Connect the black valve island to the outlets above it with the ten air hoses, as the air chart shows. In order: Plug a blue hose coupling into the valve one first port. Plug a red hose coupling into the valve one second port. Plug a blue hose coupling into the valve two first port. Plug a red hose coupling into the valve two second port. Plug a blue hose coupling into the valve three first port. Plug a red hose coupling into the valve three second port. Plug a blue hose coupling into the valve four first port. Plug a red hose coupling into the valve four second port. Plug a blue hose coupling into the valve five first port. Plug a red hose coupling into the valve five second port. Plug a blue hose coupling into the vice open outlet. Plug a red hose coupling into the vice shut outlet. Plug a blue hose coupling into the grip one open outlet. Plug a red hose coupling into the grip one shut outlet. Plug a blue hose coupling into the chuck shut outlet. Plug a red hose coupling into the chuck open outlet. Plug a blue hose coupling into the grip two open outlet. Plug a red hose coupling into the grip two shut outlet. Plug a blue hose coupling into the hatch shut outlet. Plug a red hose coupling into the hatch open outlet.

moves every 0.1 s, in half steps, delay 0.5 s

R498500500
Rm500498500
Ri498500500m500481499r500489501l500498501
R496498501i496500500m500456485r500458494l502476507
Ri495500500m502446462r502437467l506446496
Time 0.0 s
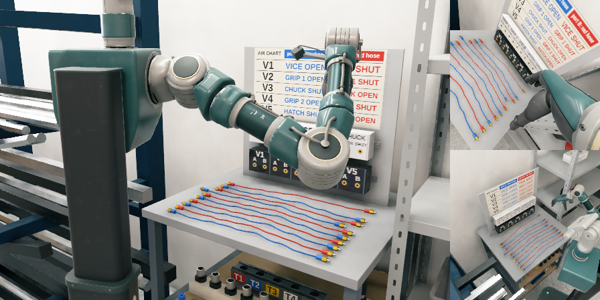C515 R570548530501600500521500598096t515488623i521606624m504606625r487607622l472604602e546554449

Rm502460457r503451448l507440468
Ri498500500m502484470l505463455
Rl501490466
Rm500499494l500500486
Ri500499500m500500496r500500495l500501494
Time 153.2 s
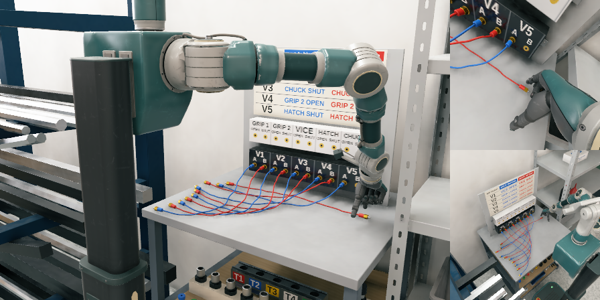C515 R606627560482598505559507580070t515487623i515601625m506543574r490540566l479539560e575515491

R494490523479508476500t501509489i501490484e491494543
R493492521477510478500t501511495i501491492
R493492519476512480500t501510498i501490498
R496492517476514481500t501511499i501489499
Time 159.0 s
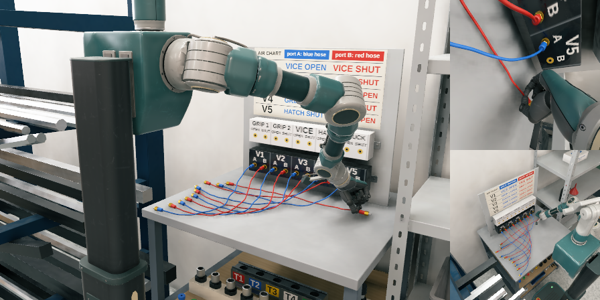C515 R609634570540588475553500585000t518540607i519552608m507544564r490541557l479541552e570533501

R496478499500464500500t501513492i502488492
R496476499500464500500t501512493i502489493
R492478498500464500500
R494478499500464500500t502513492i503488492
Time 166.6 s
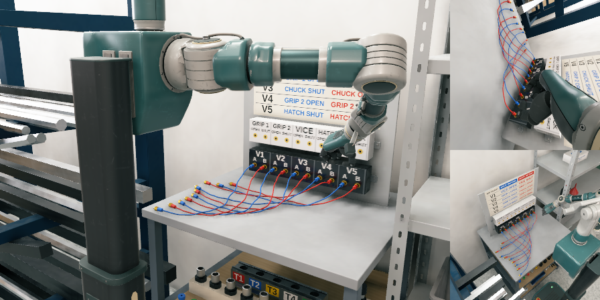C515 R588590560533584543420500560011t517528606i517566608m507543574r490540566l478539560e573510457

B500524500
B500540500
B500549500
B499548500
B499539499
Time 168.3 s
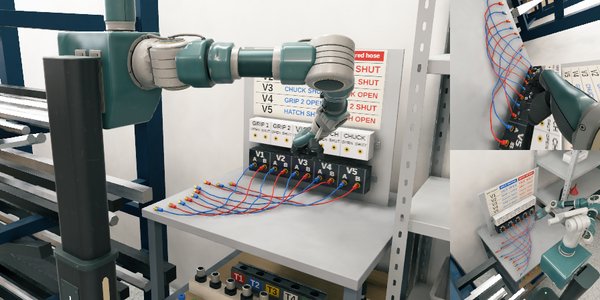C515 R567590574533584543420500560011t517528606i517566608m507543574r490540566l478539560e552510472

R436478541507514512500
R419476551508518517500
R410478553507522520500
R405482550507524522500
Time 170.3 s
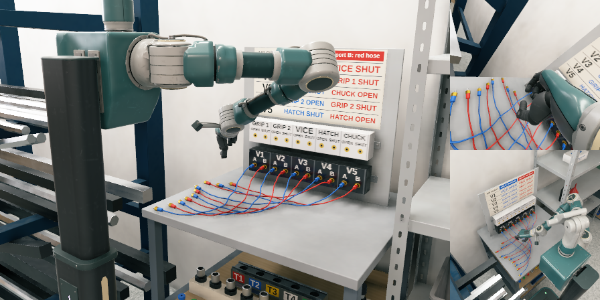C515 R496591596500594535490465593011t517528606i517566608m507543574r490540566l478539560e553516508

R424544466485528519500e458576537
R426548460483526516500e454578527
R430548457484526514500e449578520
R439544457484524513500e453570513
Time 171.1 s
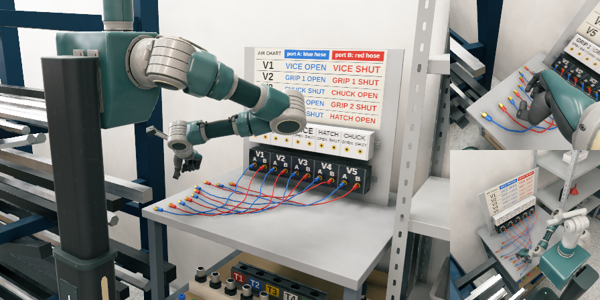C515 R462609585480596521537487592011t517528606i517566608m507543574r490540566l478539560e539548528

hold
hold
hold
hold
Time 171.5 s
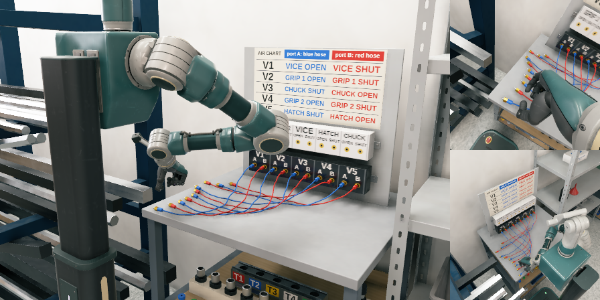C515 R451617577475596515551500586011t517528606i517566608m507543574r490540566l478539560e530560530

hold
R498502501
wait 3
R493522504
R485544509500502500500
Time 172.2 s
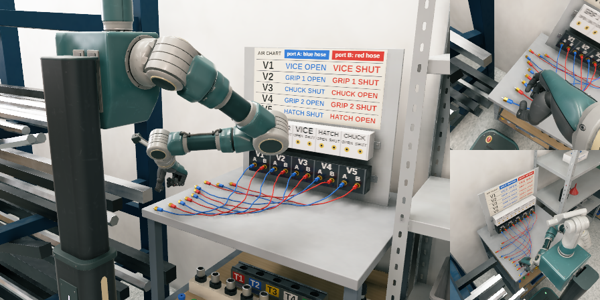C515 R452617577475596515551500586011t517528606i517566608m507543574r490540566l478539560e530560530

R482554512e479524503
R482556512502502500500e478520507
R485550509
R488540507
R491530504
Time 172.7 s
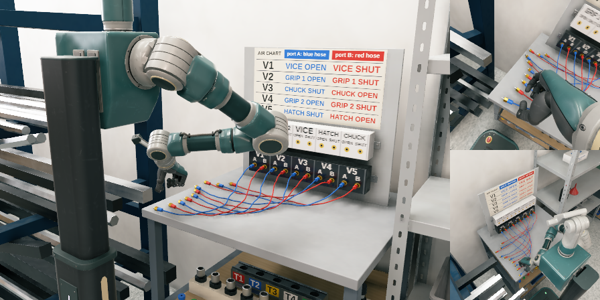C515 R451619578475596515551500586011t517528606i517566608m507543574r490540566l478539560e530561529

R491522504
R493518502
R496516501
R496512501
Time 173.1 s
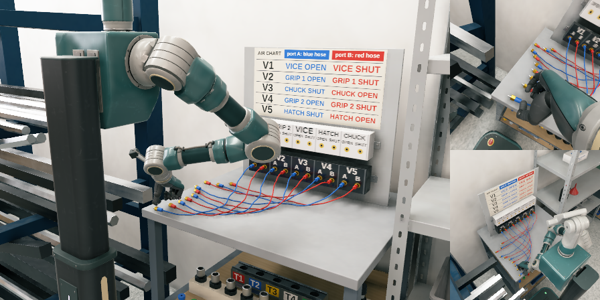C515 R448631581475596516552500585011t517528606i517566608m507543574r490540566l478539560e525566530

R498508501
R498504500
hold
hold
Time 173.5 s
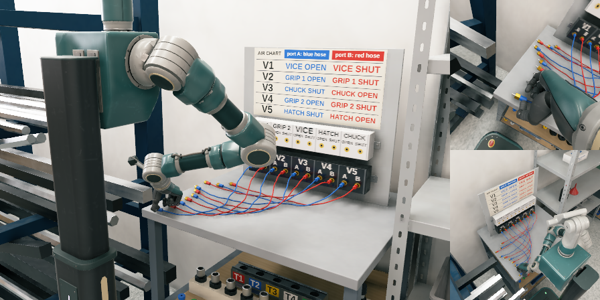C515 R447636582475596516552500585011t517528606i517566608m507543574r490540566l478539560e522569530

hold
hold
hold
R498504500e500496506
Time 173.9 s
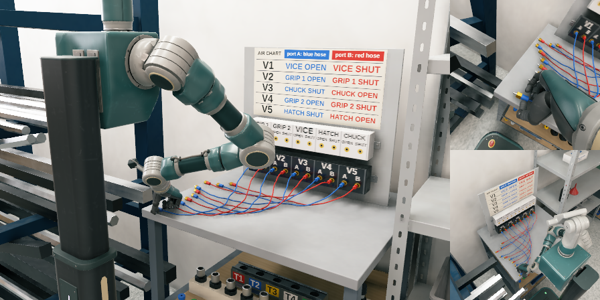C515 R447638582475596516552500585011t517528606i517566608m507543574r490540566l478539560e521569529

R498506500
R498506501
R498500500
hold
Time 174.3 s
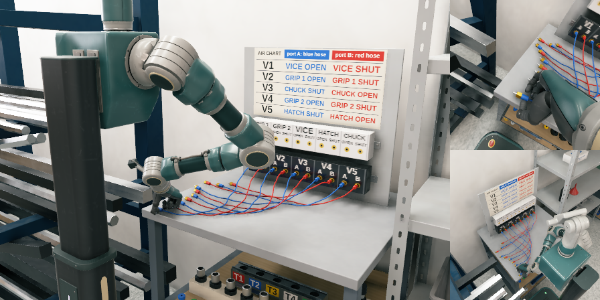C515 R447638582475596516552500585011t517528606i517566608m507543574r490540566l478539560e522569529

hold
hold
hold
hold
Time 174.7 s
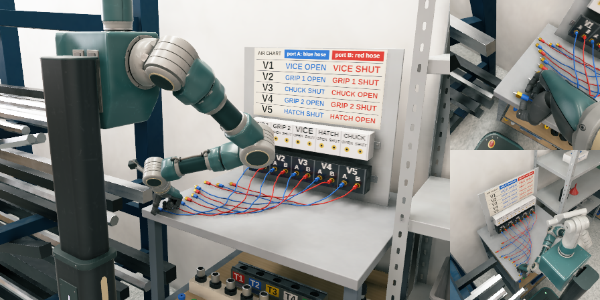C515 R447639582475595516552500585011t518528606i517565607m507543574r490540566l478539560e521569530

R496502499
R496504499
hold
hold
Rt500504500i501495500
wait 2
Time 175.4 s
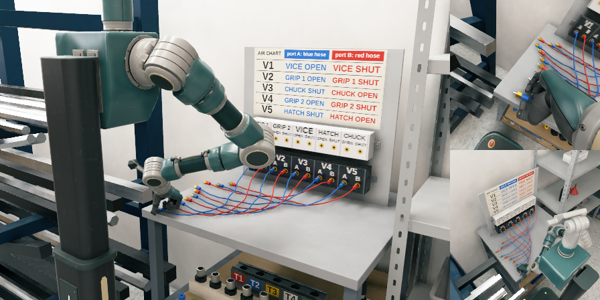C515 R447639582475596516552500585011t518528606i517565608m507543574r490540566l478539560e521569530

Rt500502501i500496501
Rt500502501i500496501
Ri500496500
Rt500503500i501495500
R498504500t500501499i500498499
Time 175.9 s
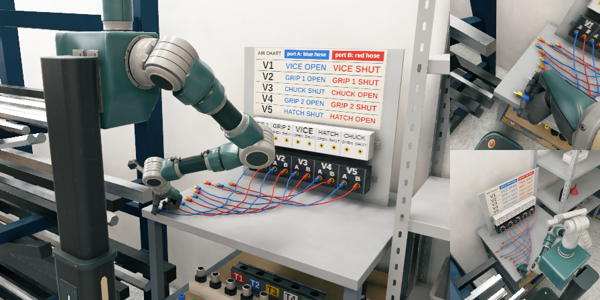C515 R447639582475595516552500585006t518531606i518561607m507543574r490540566l478539560e521569530

Rt500505497i501495497m500500497r500500498l501501498
Rt501509495i502492494r500500497
Rt501510495i502491495m500500497r500500497l501501497
Rt501510496i502490496m500500497r500500497
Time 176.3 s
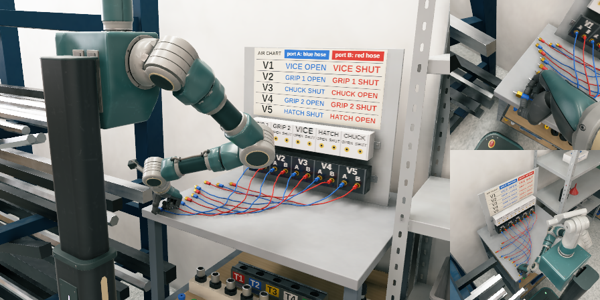C515 R447639582475595516552500585002t518533606i518558608m507543574r490540566l478539560e521569530

Rt500506498i500493498m500500497r500500497l500500498
Rt500507497i499492496m500500497r500500497l500500498
Rt501509496i499491495m500500497r500500497l500500498
R503496497t502512494i502488493m500500497r500500497l500501498
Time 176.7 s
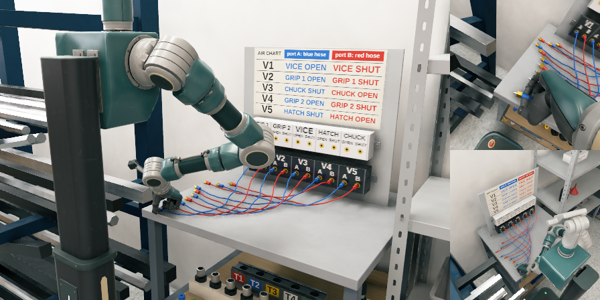C515 R447639582475596516552500585000t518535605i520556607m507543572r490540564l479540558e521569530

R508482492m500500497l500501498
R517462490500504500500i502489494m500500497r500501498l500501498
R527446490500510500500t501508497i499493497m500501498l500501498e529476491
R537434491498518501500t501506497i499494497m500501498r500501499e534472490
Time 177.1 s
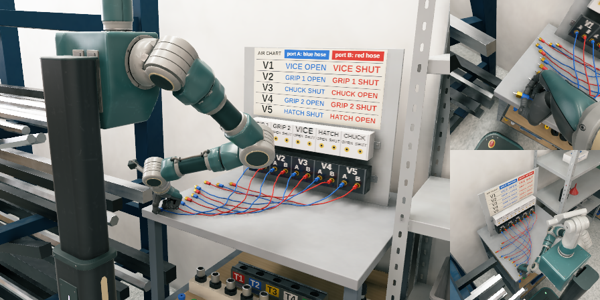C515 R447639582475595516552500585000t517535606i519556607m507543568r490540560l479540555e521569530

R549422496497528503500t502507497m500501499r499501499e535472484
R556420500497534503500t502509496i502492495e531472483
R558424507498536501500t502510495i502490494r500501499e526474486
R557430510496538501500t501512494i501489493r500502499e521478489
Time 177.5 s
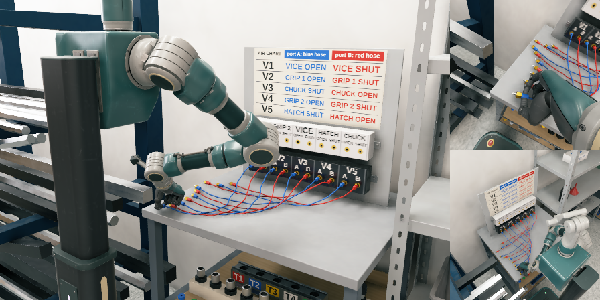C515 R451631580475596516555500584000t517535606i520556608m507544564r490541557l478541552e526566528

R559434513498538501500t501513493i500488492e521478491
R561440513498536501500t502514493i499487492e521478491
R562446516498536501500e518478492
R562448518498538501500e516478494
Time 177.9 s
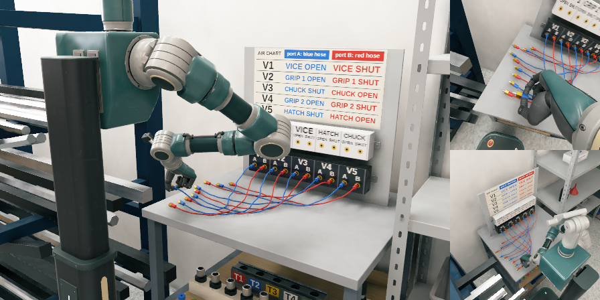C515 R461616580477595520570503571001t518535606i520556608m507545563r490541557l478542551e531562525

R561452520497538503500t503512494i501489494e514480495
R564458523497538503500t502508496i500493496e514480495
R566462523498536501500t502506497i501495497
R566464523498536501500
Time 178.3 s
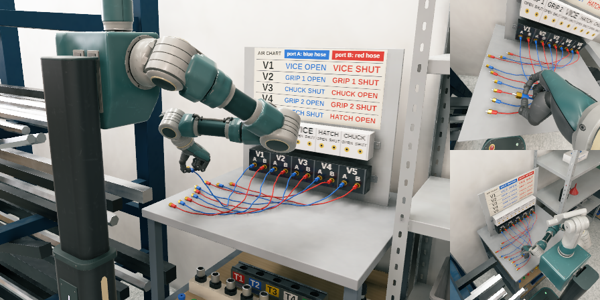C515 R475603582481595524587505549000t517535606i521555607m507545563r490543556l478542551e536557523

R568468524496536501500i501494497
R572472525496536501500
R574476525498538501500e511482499
R576482526498538501500e514468503
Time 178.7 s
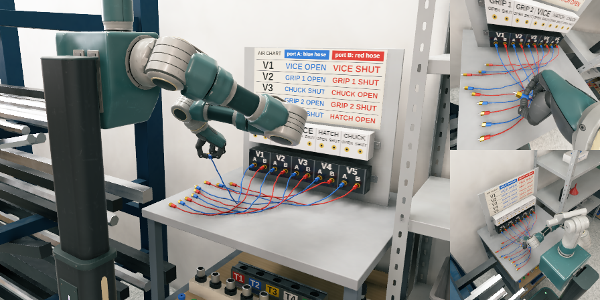C515 R490593587485595527597509522001t518534606i519556608m507545563r490543556l478542551e539552522

R577484528498536501500e515460508
R579490530498536501500e510470509
R583496531498536501500e504484509
R587502532500536502500e499492512
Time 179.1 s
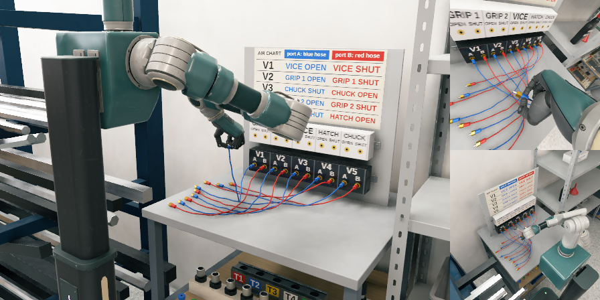C515 R506586592491596527599511495001t519534606i519556608m507545563r490543556l478542551e541549521

R591508533500538502500t500507497e496494517
R590514535498532501500t501509496i502492496e492494523
R585520538498524500500t501510495i502491495e489494526
R572524535500514498500t501511495i502489494e489496526
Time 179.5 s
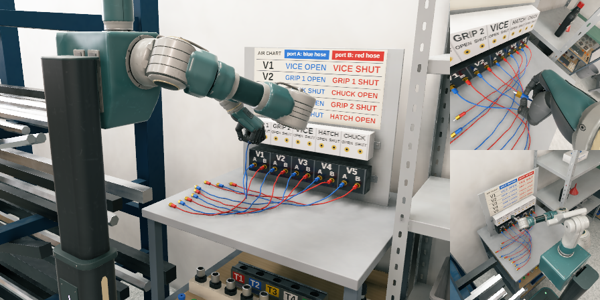C515 R524584598496596527594513468001t519534606i519556608m507545563r490543556l478542551e544542523

R556524533500506498500t501512494i502488493
R535516523t501514493i502487492
hold
R498500501t501512494i502489493
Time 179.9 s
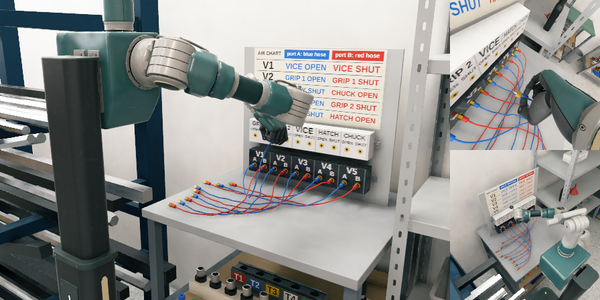C515 R545586606501597526582514445000t519535606i519556608m507545563r490543556l478542551e543541527

Rt501507496i502492495
Rt500506497i499493496
Rt501506497
hold
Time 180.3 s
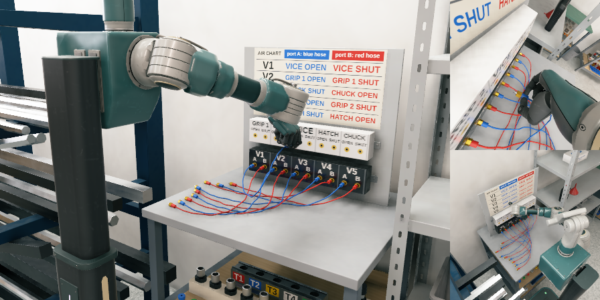C515 R556591612502597525579514441000t519535606i519556608m507545563r490543556l478542551e540540532

Ri501494497
hold
hold
hold
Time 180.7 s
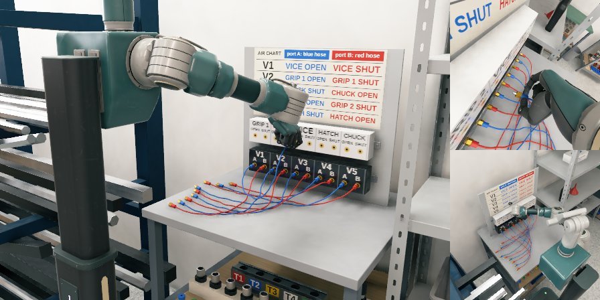C515 R556591612502597526580514441001t518534606i519556608m507545563r490543556l478542551e540540532

hold
hold
hold
hold
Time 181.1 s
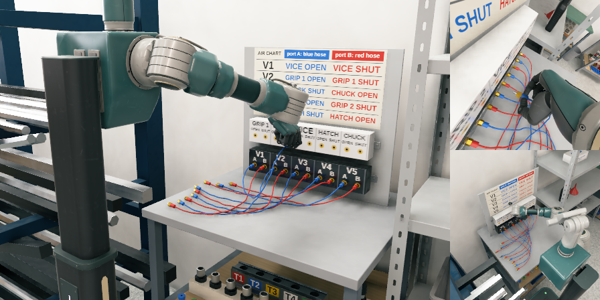C515 R556591612502597526580514441001t519534606i519556608m507545563r490543556l478542551e540540532

hold
hold
hold
R507498512
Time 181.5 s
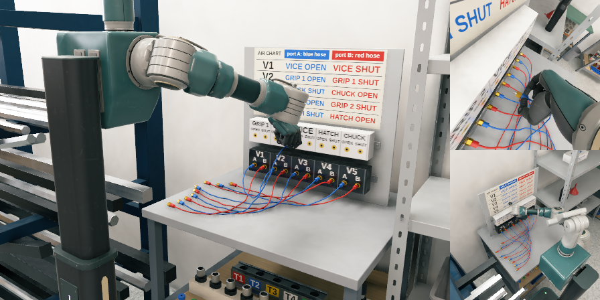C515 R556591612502597526580514441001t519534606i519556608m507545563r490543556l478542551e540540532

R518496525502502499500
R523494531
R522496526502502499500
R514496518
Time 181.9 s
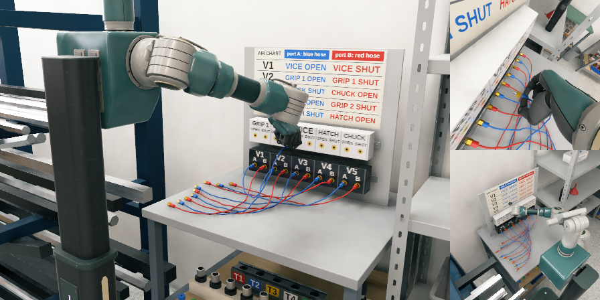C515 R556591612502597526580514441001t519534606i519556608m507545563r490543556l478542551e540540532

R506496510500500498500
R502496507
R502498507
R502500507
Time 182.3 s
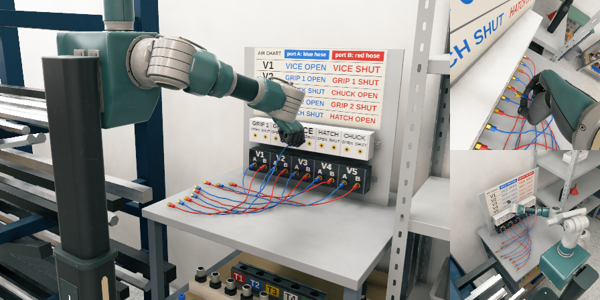C515 R560590617503596526579514441001t519534606i519556608m507545563r490543556l478542551e539539536

R500500506
R502498507t501507497i502493496
R502498509t501508496i502491495
Rt502510495i502490493
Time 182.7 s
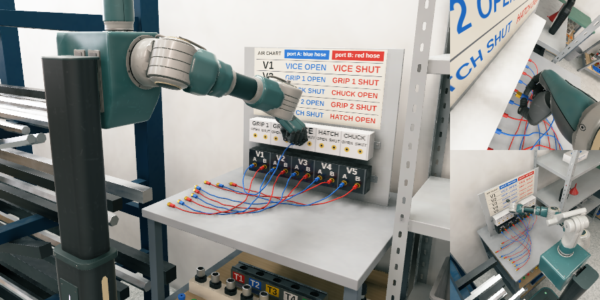C515 R562590620503596527579514440001t519534606i519556608m507545563r490543556l478542551e537538538

Rt502511494i501489492
Rt503512494i502488492
Rt502513493i500485490
Ri497485489
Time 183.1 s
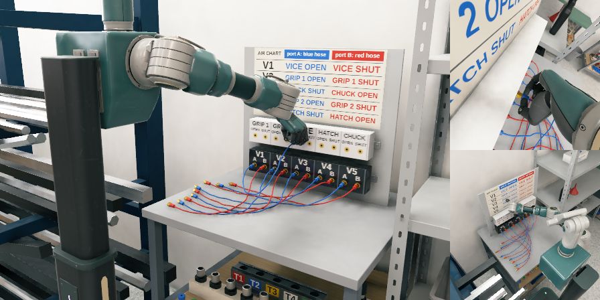C515 R563590621503596527579514440001t518535606i519556609m507545563r490543556l478542551e536538540

Rt504513493i501486490
hold
hold
hold
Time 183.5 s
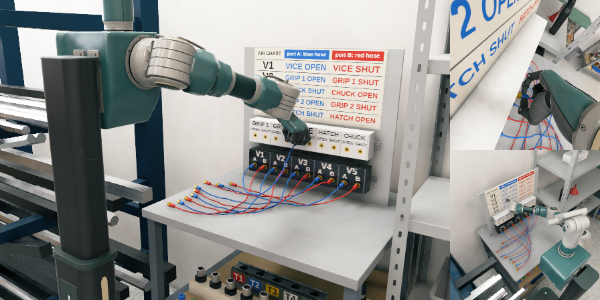C515 R564591620503596527579514440000t517535606i522556609m507545563r490543556l478542551e536538540

hold
hold
R500498502
R501498504t504519488i504481486
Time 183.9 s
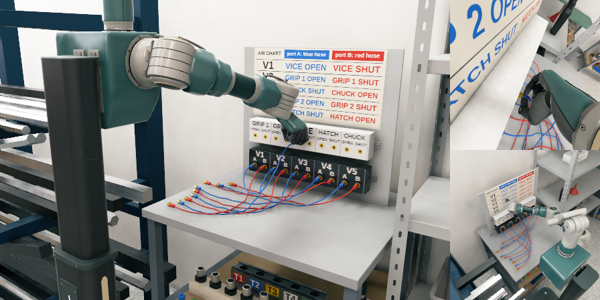C515 R563590621503596527579514440000t518535606i519556608m507545563r490543556l478542551e536538541

R502498507t504522486i505479484
R504498509t504523485i505478483
R505498512
R507498514t505523485
R506498516
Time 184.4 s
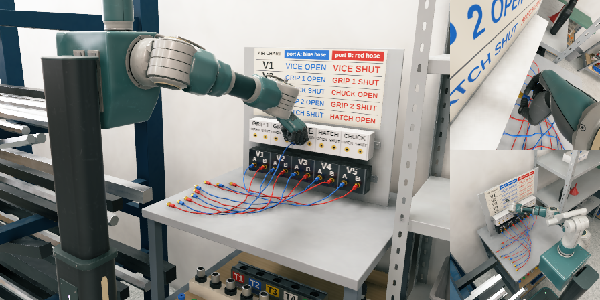C515 R563590621503596527579514440000t518535606i519556608m507545563r490543556l478542551e536538541

R506498516t504523485
hold
hold
hold
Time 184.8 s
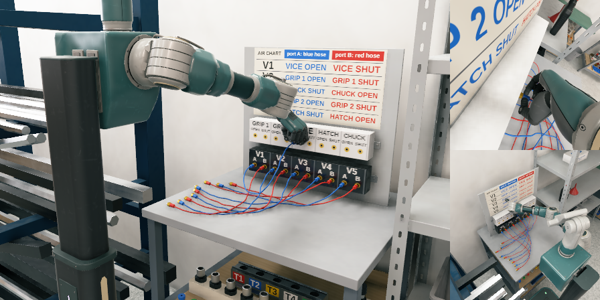C515 R563590622503596526579514440000t517535606i518556608m507545563r490543556l478542551e535538542

hold
R499496506t503512493i503487492
R495496503t500499500i500499500
R494496500i500501500
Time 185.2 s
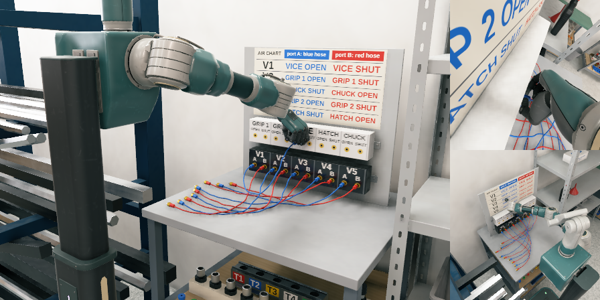C515 R564591623503596526579514440000t516536606i518557609m507545563r490543556l478542551e534538543

R492496498t500498500i500502500
R489498493t500498500i500502500
R490498491t500497500i500502499
R489498493t501493502i499508499m500499504r500499504l501498502
R491496494t501495500i499508498m500498507l501498503
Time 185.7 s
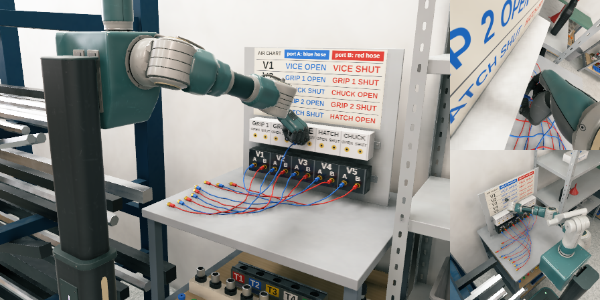C515 R564590623504596527579514440000t515535606i518557609m507545563r490543556l478542551e534538543

R486482488t501497500i499504499m500498507r500498507l500498506e510488494
R478464480m500500506r500500504
R460452469500496500500t501500500i500498500m500501505r500501503
R440448462500488500500r500500502l501500502
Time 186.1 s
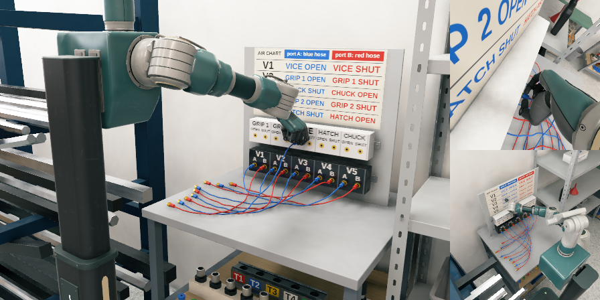C515 R563590623503596527579514441005t516533606i518561609m507545563r490543556l478542551e535538542

R423456455500478498500
R413466453500470498500l501500502
R408478456500464498500r500499501l500500501e518502461
R408488458500462498500e515500467
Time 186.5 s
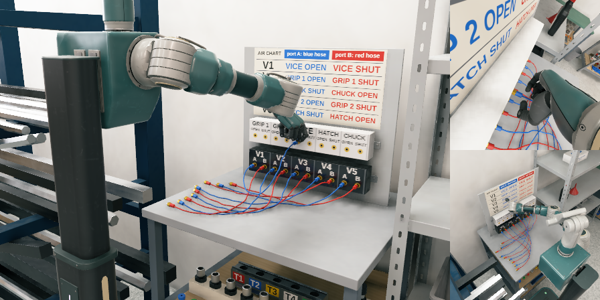C515 R560585619504596527579514441011t517529606i517567608m507543572r490541563l478539557e538536539

R409496460500464498500r500499501e511502472
R412502463500464498500e514486479
R416506466500464498500e512484485
R416508466502462499500e506498485
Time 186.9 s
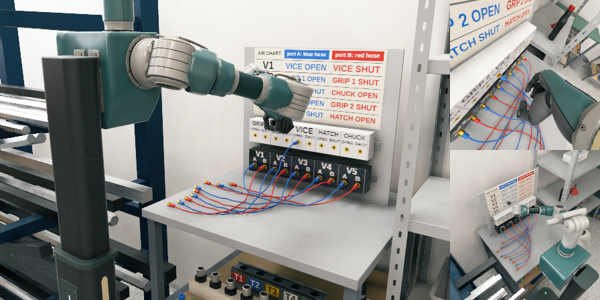C515 R543576610501596529589513456011t517529606i517566608m507543574r490541565l479539559e543536530

R417512469502462499500e501508490
R419518469501464496500e497512497
R419522471501464496500e496514501
R420524473500464498500
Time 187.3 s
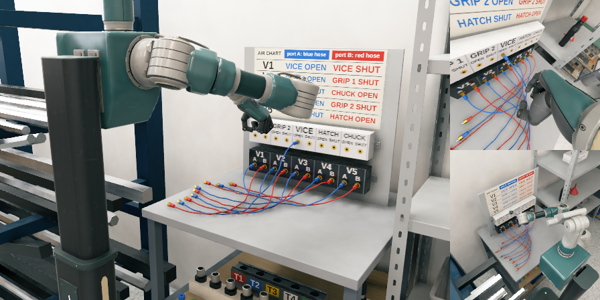C515 R525576601495596529598510482011t517529606i517565608m507543574r490540566l479539559e546535524

R422528474500464498500
R422532476503464497500
R419536477503464497500
R421542478500462498500e487520511
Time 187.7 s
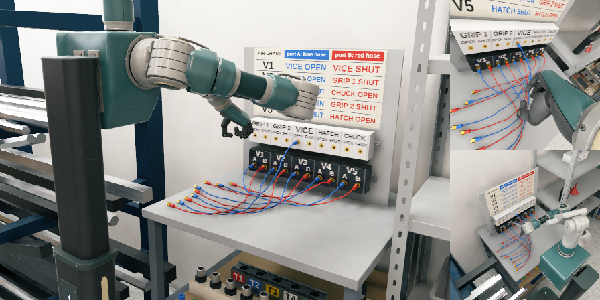C515 R507579595490595528599507509011t517529606i517565608m507543574r490540566l479539559e546536522

R422550480500464498500e484520514
R424556483503464497500e480526515
R425564487503464497500e477538511
R428572490502464499500e472546503
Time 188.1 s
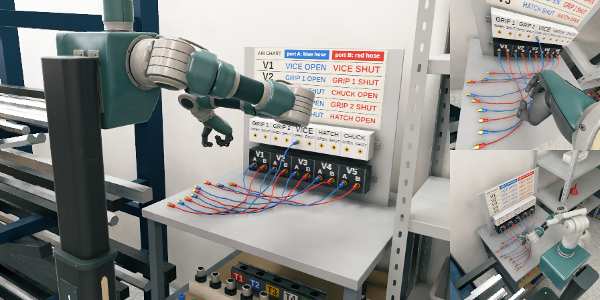C515 R491586589485595526593505536011t517529606i517565608m507543574r490540566l479539559e544541524

R436582494500470498500e472546503
R446586501500476498500e469540507
R459578506e471536507
R473564508502496500500e474530504
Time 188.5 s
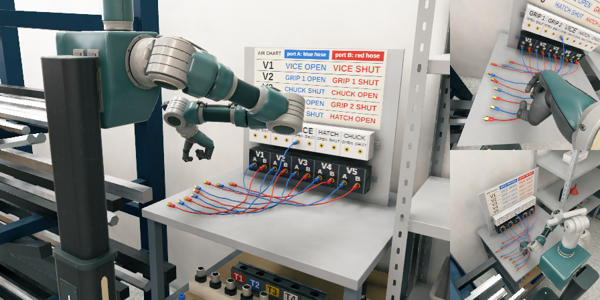C515 R474597585481595523580502560011t517529606i517565608m507543574r490540566l479539559e540546528

R486538505
R494512500500500500500
hold
hold
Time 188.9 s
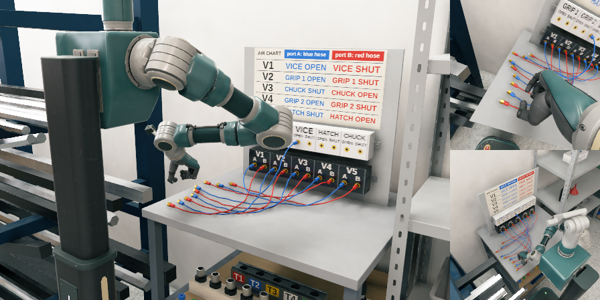C515 R461615585478596519566500575011t517529606i517565608m507543574r490540566l479539559e533556530

hold
R491518504500502500500
R483538508500504500500
R481546510
R483544508500502498500e477520509
